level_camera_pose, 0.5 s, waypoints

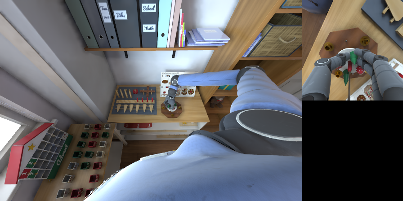R 186 899 589, 3 100 7, -54 -4 84, 10, tips 0 -17 176, 15 13 178, -15 18 178. Base. Head -23 53. Camera 980, 0 80 60, 100 0 0
R547725397503600507446496584010t500500500i500500500m500500500 B500500500 E500500

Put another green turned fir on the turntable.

R546725397504600506447497585008 E501500
